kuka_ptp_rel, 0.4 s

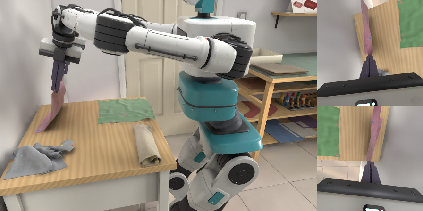R joints 94 33 -79 72 -100 88 -61, 638 -215 978, 31 5 -95, 94 14 31, 2. L joints 103 9 -93 67 88 -81 -24, 606 6 978, 32 -6 -95, -94 -13 -31, 1. Torso joints 305. Base. Camera 292 841 1270, -7 -91 -41, -100 8 0

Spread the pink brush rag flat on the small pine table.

R: PTP_REL {A1 3.12, A2 -3.34, A3 1.20, A4 -4.97, A5 -2.05, A6 -2.44, A7 -1.53}
R: GRIP(0.0)
L: PTP_REL {A1 4.15, A2 -1.21, A3 -1.12, A4 -4.40, A5 -1.58, A6 0.62, A7 -3.34}
L: GRIP(0.0)
